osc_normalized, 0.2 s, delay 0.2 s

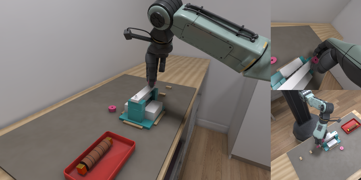R 716 -115 127, 0 0 -100, 37 -93 -1, 34, tips 19 30 148, 31 83 150, 8 83 150, -13 49 78. Camera 522 415 334, 41 -82 -41, -89 -46 2

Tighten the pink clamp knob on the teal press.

[-0.001, 0.002, -0.002, 0.001, -0.008, 0.452, 0.42, 0.000, 0.000, 0.000, 0.000, 0.000, 0.000, 0.000, 0.000, 0.000, 0.000, 0.000, 0.000]
